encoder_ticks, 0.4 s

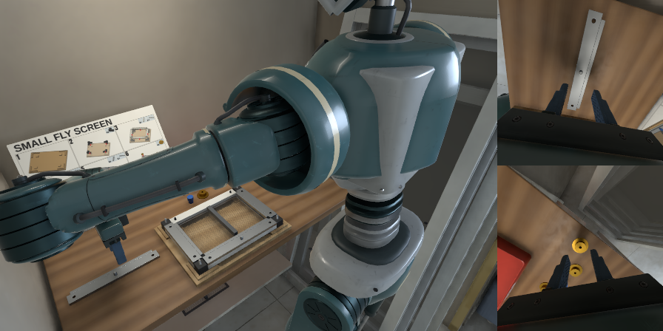R joints 85 52 -116 94 -96 61 -90, 456 -298 892, 0 0 -100, -73 -69 0, 39. L joints 73 68 -101 96 -100 65 -66, 418 389 892, -1 0 -100, 99 -12 -1, 45. Torso joints 498. Base. Camera -208 524 1479, 61 -58 -54, -71 -71 -4
3017,2643,732,3114,961,2738,1027,39,2881,2824,902,3141,915,2787,1295,45,498,0,0,2048

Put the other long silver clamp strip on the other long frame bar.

3017,2643,732,3115,961,2738,1027,39,2847,2779,854,3083,895,2707,1298,45,498,0,0,2048
